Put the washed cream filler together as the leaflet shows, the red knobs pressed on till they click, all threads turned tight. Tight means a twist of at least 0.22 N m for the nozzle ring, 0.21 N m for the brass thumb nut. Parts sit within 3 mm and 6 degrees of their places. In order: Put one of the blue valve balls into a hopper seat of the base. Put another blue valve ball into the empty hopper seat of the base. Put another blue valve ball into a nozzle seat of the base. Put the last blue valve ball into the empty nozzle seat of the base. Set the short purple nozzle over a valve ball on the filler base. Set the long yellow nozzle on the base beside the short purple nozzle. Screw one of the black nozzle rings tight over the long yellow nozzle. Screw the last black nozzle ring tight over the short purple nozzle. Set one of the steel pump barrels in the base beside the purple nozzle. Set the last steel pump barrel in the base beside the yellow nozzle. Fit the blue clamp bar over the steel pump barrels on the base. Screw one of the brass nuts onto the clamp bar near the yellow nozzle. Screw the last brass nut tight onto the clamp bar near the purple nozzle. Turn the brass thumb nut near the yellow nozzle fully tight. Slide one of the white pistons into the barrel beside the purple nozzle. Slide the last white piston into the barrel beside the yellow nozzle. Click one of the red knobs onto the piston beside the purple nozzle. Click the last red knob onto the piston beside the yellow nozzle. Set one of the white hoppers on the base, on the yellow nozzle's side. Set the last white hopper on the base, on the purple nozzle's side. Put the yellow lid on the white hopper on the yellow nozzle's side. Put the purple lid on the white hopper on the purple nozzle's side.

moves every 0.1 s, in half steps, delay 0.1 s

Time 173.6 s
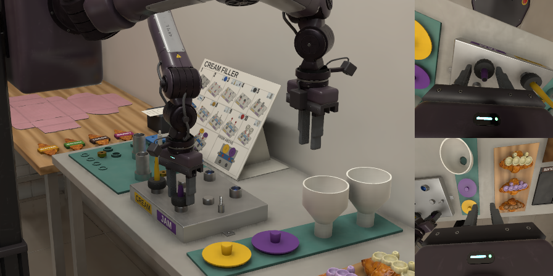C519 R552621581500600500551500414028e511527524 L483674630500600500431500572056e461555682

L498498500500394500500
L498498500500394500500
L496500501500394500500
L496500501500394500500
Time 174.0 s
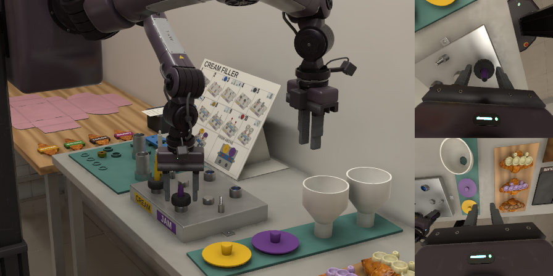C519 R552621581500600500551500414028e511527524 L482674631499600500401499489056e457564687

L498498500502392500500
L498498502502392500500
L498498500500394498500
L498500500500394498500
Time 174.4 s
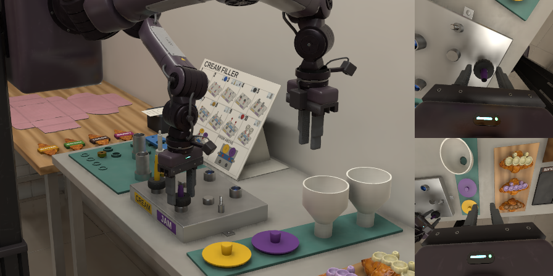C519 R552621581500600500551500414028e511527524 L482674631499600500441499420056e453572690

L496500501500394500500
L496498501500394500500
L498498500500394500500
L498498500500392500500e497510496
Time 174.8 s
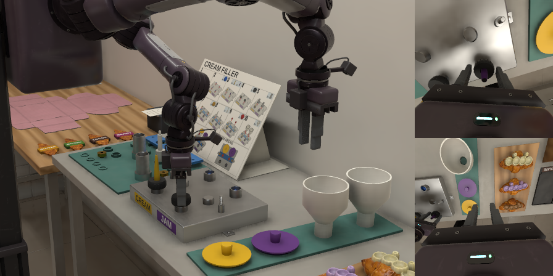C519 R552621581500600500551500414028e511527524 L482674631500600499518499402056e448580691

L498498500502394500500e505496495
L498498500502394500500e503498495
L496500501500392500500e504498497
L496500501500392500500e502502498
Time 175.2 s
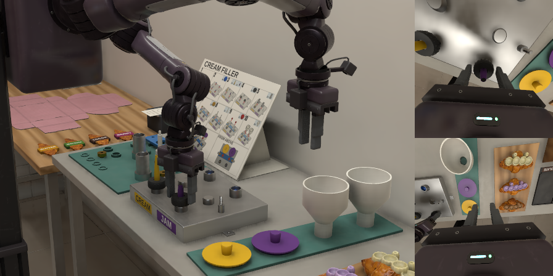C519 R552621581500600500551500414028e511527524 L483674631500600500585500447056e447582691

L498498500500394500500e502500498
L498498500500394500500e506492499
L498498500500394500500e504496497
L496498501500394500500e502498498
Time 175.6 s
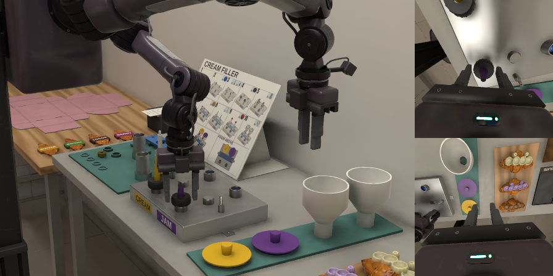C519 R552621581500600500551500414028e511527524 L483674631500600500597500526056e447581691

L496500501500416500485
L498498500500460500500
hold
hold
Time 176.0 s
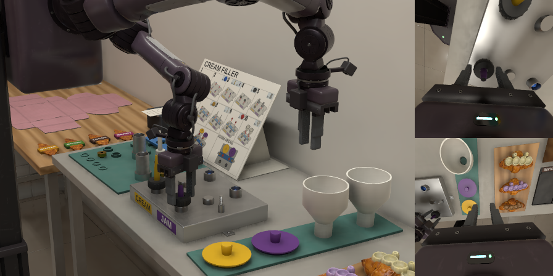C519 R552621581500600500551500414028e511527524 L483674631500600500566500575056e447582691

L496500501
hold
L496500501500524500500
L496500501500568500500e516476499
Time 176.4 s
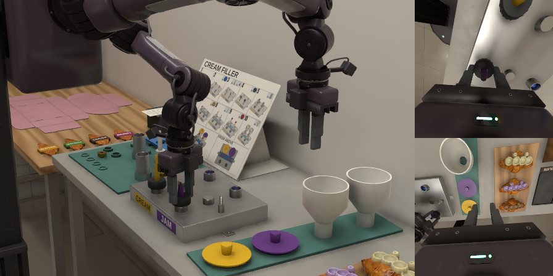C519 R552621581500600500551500414028e511527524 L483674630500600500566500575045e447582691

L496500501500598500500
L496500501500606500500
L498500500500608500500
L498500500500608500500e523462491
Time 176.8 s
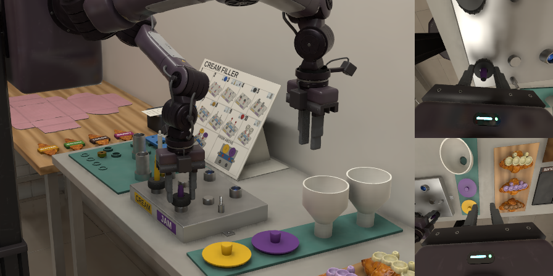C519 R552621581500600500551500414028e511527524 L482674630500600500598500520045e450576691

L498500500500606498500
L498500500500606498500
L498500500500606500500
L498500500500608500500e521458481
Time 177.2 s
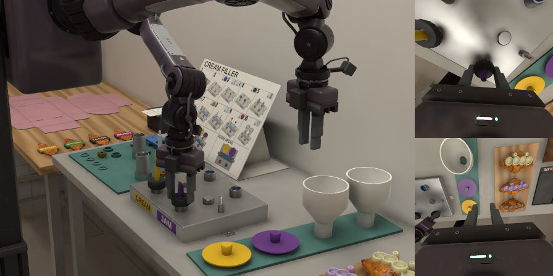C519 R552621581500600500551500414028e511527524 L482674630500600500581500441045e455568689

L498500500500608498500
L498500500500606498500
L498500500500606500500e510480488
L498500500500606500500e503496495
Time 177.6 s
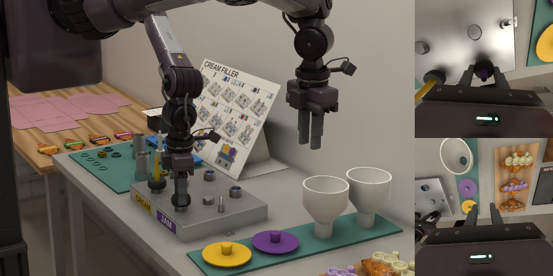C519 R552621581500600500551500414028e511527524 L482674631500600500511500401045e459560685

L500500500500606498500e500500500
L500500500498608498500e500506498
L498500500500608500500e498506500
L498500498500606500500e500506498
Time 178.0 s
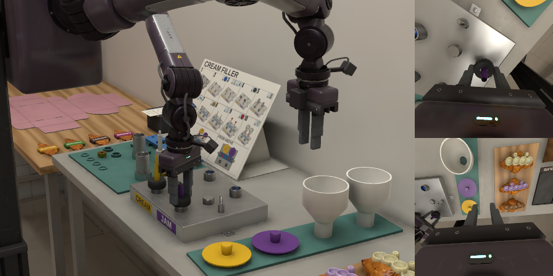C519 R552621581500600500551500414028e511527524 L482674631500600500435500424045e459559684

L498500498500606500500e498504502
L498500498498608500500e500500500
L498500498498608500500e504496491
L498500498500608500500
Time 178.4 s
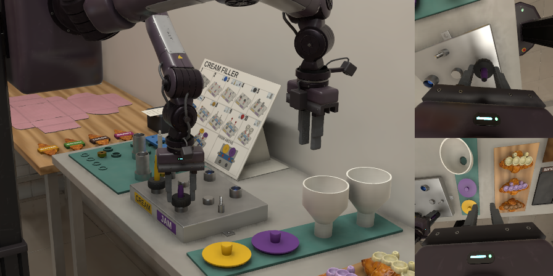C519 R552621581500600500551500414028e511527524 L482674631500600500400500496045e459559685

L498500498500608500500
L498500498500606500500
L498500498500582500500
L498500500500538500500
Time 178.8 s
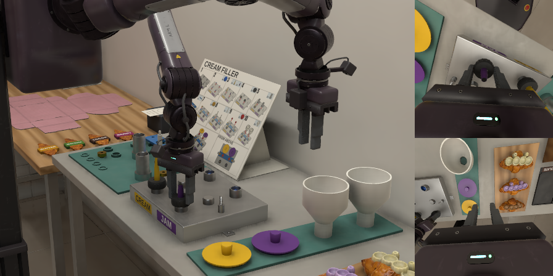C519 R552621581500600500551500414028e511527524 L482674631500600500430499571045e462553679

hold
hold
L498500500500500500511
hold
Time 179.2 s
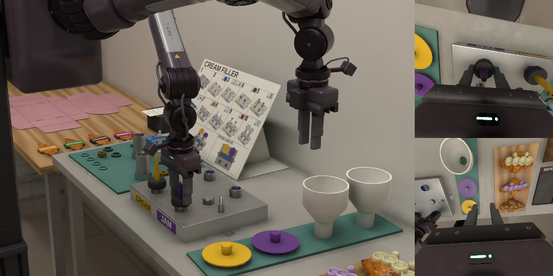C519 R552621581500600500551500414028e511527524 L482675631500600501443499582045e463551678

hold
hold
L496498501500492500500
L494498501500454500500
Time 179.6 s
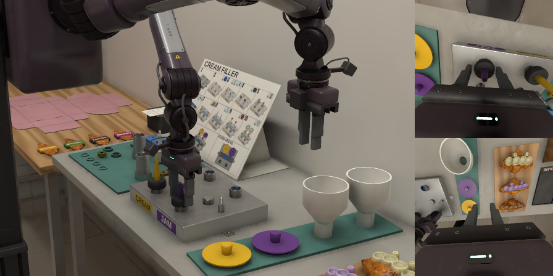C519 R552622581500600500551500414028e511527524 L483675631500600501442499582056e463551678

L496498501500416500500
L496500503500400498500
L496500501500396498500
L498500500500396500500
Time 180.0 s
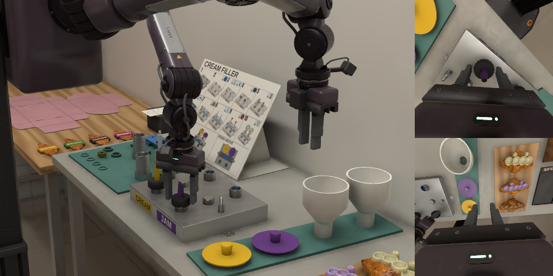C519 R552621581500600500551500414028e511527524 L482675631500600500405500532056e460556683

L498498500500396500500
L498498500500396500500
L496500501500396500500
L496500501500396500500
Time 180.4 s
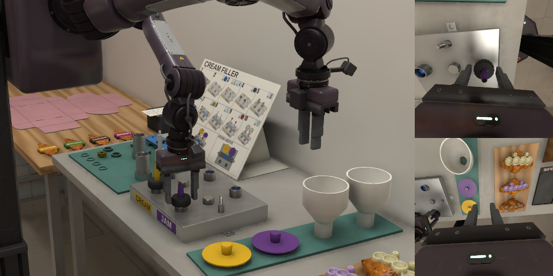C519 R552621581500600500551500414028e511527524 L483675631500600500411500454056e456565688

L498498500500396500500
L498498500500396500500
L496500501502396500500
L496500501502398500500
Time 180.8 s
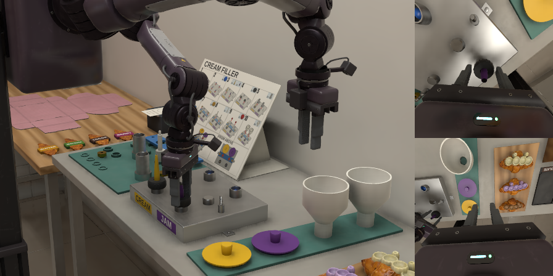C519 R552621581500600500551500414028e511527524 L482675631500600500472499404056e452574690

L498500500500396500500
L498500500500396500500
L496498501500396500500
L496498501500396498500e496510499
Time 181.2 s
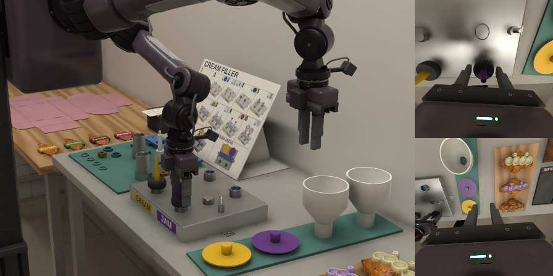C519 R552621581500600500551500414028e511527524 L482675630500600500550500413056e447581691

L498500500502396500500e506494499
L500498500500396500500e505498495
L498498500500396500500e502498498
L496498501500396500500e502500498
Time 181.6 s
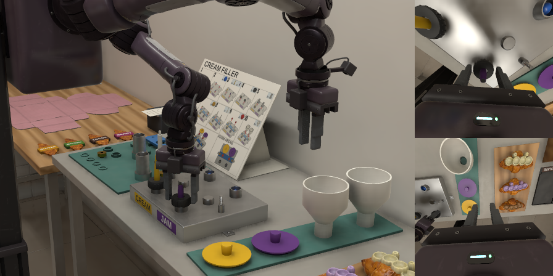C519 R552621581500600500551500414028e511527524 L483675631500600500597500476056e447583691

L496498501500396500500e502500498
L496500501500396500500e504498497
L496500501500404500485e502500498
L498498500500440500500
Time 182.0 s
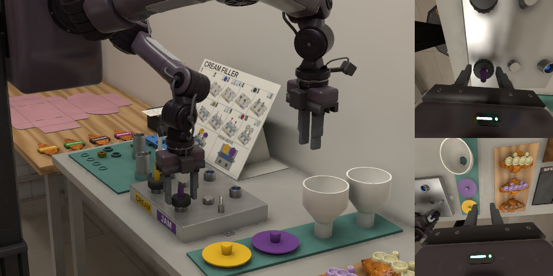C519 R552621581500600500551500414028e511527524 L482675631500600500585500552056e447582691

L498498500500480500500
hold
hold
hold
L496500501500508500500
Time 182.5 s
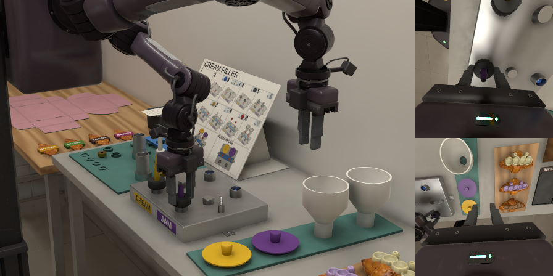C519 R552621581500600500551500414028e511527524 L482675630500600500575500566046e446583691

L496500501500546500500
L496500501500588500500
L498500500500606498500e523464495
L498500500500610498500
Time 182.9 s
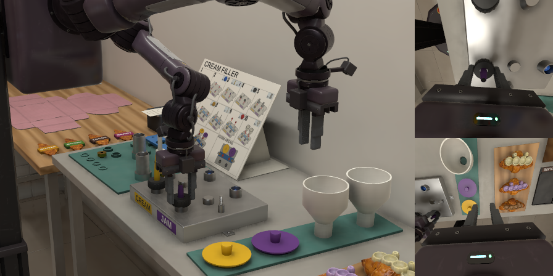C519 R552621581500600500551500414028e511527524 L482675630500600500589500546046e448580691

L498500500500610500500
L498500500500608500500
L498500500500610498500
L498500500500610498500e523458485
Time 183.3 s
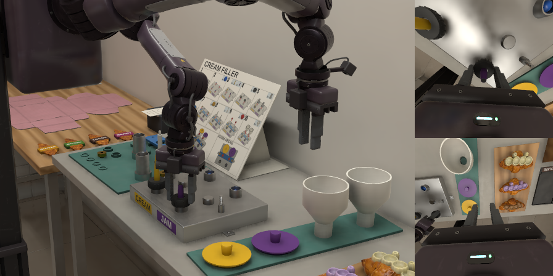C519 R552621581500600500551500414028e511527524 L482675631500600500589500455046e453572690

L498500500500608498500
L498500500500610498500
L498500500500610498500
L498500500500608500500e513476483
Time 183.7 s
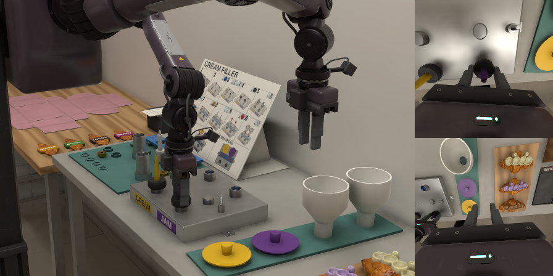C519 R552621581500600500551500414028e511527524 L482675631500600500525500403046e457563686

L498500500500610500500e506490491
L498500500500610500500e503494495
L498500500498610500500e500500500
L498500500498610500500e498502502
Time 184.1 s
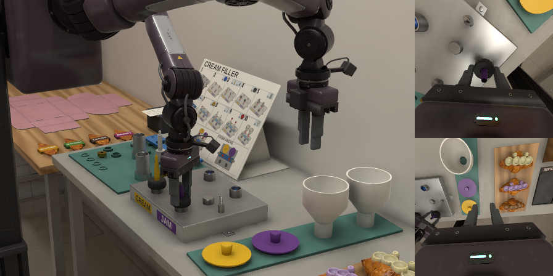C519 R552621581500600500551500414028e511527524 L482675631500600500444500417046e459559684

L498500498498608500500e498508500
L498500498498600500500e502496498
L498500498498564500500
L498500500500524500500
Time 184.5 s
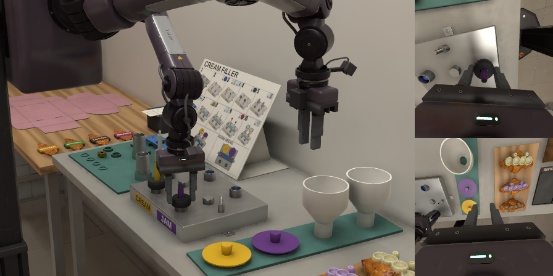C519 R552621581500600500551500414028e511527524 L482675631500600500401500483045e459559684

hold
hold
L496500503500504500511
hold
hold
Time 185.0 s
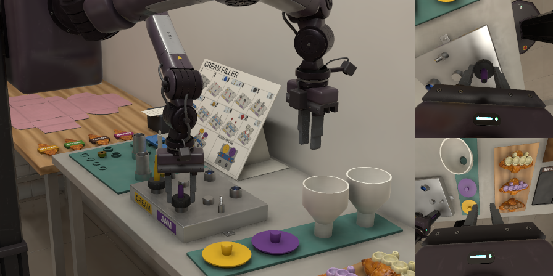C519 R552621581500600500551500414028e511527524 L482675630500600500400500492045e460559684

hold
L498496500
L498482498
L496464501
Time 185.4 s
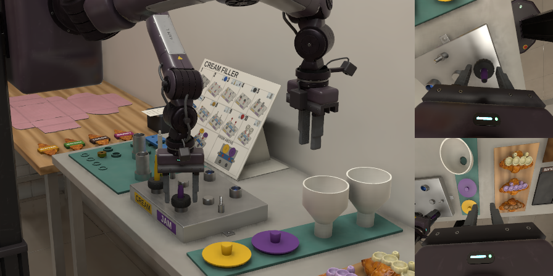C519 R552621581500600500551500414028e511527524 L482675631499600500400499494056e460558684

L495442505
L493428514
L483426536500498500500
L473434559500496500500
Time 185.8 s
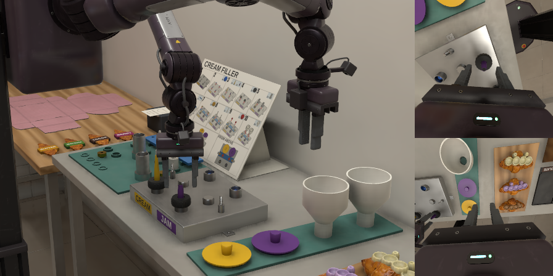C519 R552621581500600500551500414028e511527524 L482663632500600500400500494056e459551688

L465452577500494500500
L461470586500492500500
L460484590500490500500
L460492592500488500500
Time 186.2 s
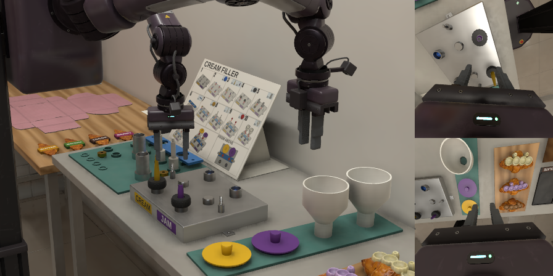C519 R552621581500600500551500414028e511527524 L476653645500600500400500490056e449541703

L460498590500488500500
L458500591500488502500e421502563
L458500593500488502500e411516562
L458504593500488500500e403526555
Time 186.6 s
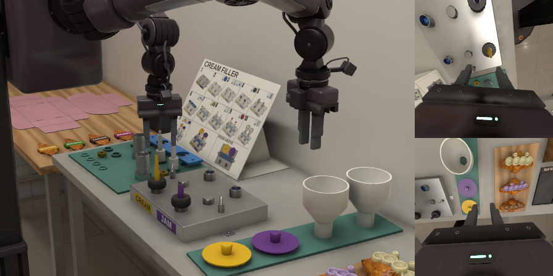C519 R552621581500600500551500414028e511527524 L468651665500600500402500482056e433539719

L458508593502488500500e405524544
L460512590502490500500e407528536
L461524588500492500500
L464536581500494500500
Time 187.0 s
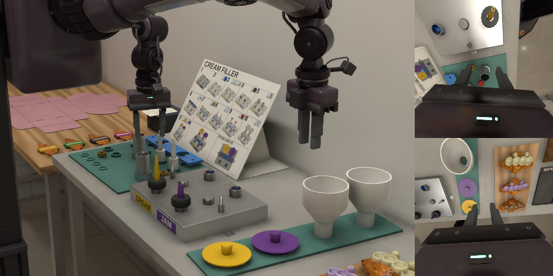C519 R552621581500600500551500414028e511527524 L458653689500600500404500472056e410544729

L474544561500496500500e455528507
L484546540e476532503
L488540521502498500500e498524498
L495528507
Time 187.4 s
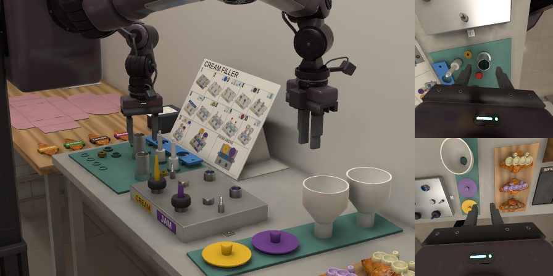C519 R552621582500600500551500414028e511527524 L452663703500600499405499469056e399550731

L498514500
L498504498500500500500
hold
hold
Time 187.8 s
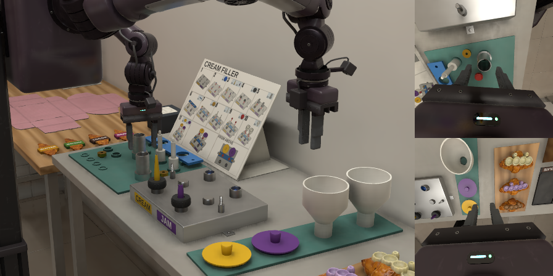C519 R552621581500600500551500414028e511527524 L452667704500600500405500468056e399552731

L498514498
L496532499
L496542499
L498542500
